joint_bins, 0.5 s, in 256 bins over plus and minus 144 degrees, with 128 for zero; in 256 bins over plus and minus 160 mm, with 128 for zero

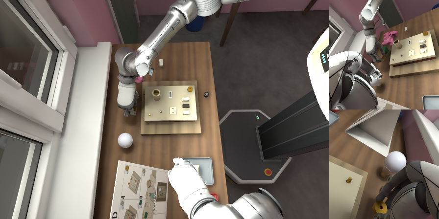R joints 68 28 -76 62 102 -44 -42, 736 -36 78, 0 -1 -100, 23 97 -1, 16, tips 16 35 134, 26 68 136, 6 66 135, -11 47 60. L joints 28 66 -18 130 83 -74 -4, 531 268 288, 0 0 -100, -51 86 1, 73, tips 9 10 133, 16 -111 135, 7 -47 80, -11 -43 71. Torso joints 800. Base. Camera 578 290 871, 2 -37 -93, -100 0 -3

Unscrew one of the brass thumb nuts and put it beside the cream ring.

125 123 129 119 127 131 126 4 128 120 131 129 133 130 128 131 130 128 128 128 128 128 128 128 128 128 128 178 128 128 128 128 128 128 128 128 128 128 128 128 128 128 128 128
